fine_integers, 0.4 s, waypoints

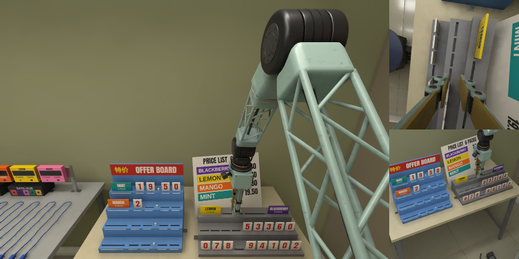R 762 9 187, 0 2 -100, 100 0 0, 24. Base. Camera 73 210 857, 94 0 -34, 0 -100 0
76226,877,18728,-22093,-22170,-215,2402,0,0,0

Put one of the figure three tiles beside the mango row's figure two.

75166,-9986,14879,-22177,-22226,-40,2402,-7,-2,0
